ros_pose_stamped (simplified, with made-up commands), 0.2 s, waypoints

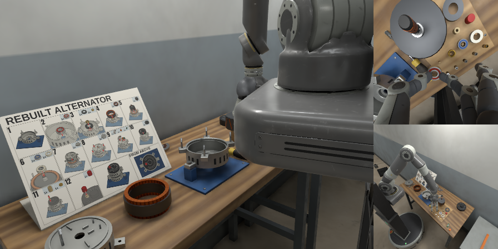R 288 -398 102, 0 0 -100, -85 -52 0, 15, tips 0 -20 176, 30 100 175, 0 18 178, -30 98 175. Base. Camera 21 530 433, 47 -82 -31, -88 -48 -7
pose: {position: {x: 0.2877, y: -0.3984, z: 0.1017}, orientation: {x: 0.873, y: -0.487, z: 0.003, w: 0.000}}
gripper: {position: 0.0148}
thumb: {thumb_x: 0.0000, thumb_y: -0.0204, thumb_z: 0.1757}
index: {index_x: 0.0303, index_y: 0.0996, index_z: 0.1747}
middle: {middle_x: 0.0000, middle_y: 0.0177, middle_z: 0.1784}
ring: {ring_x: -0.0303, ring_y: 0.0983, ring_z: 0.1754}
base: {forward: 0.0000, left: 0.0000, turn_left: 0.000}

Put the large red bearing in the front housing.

pose: {position: {x: 0.3212, y: -0.3345, z: 0.1417}, orientation: {x: 0.788, y: -0.616, z: -0.001, w: 0.001}}
gripper: {position: 0.0002}
thumb: {thumb_x: 0.0000, thumb_y: -0.0136, thumb_z: 0.1733}
index: {index_x: 0.0303, index_y: 0.0970, index_z: 0.1751}
middle: {middle_x: 0.0000, middle_y: 0.0046, middle_z: 0.1735}
ring: {ring_x: -0.0303, ring_y: 0.0981, ring_z: 0.1755}
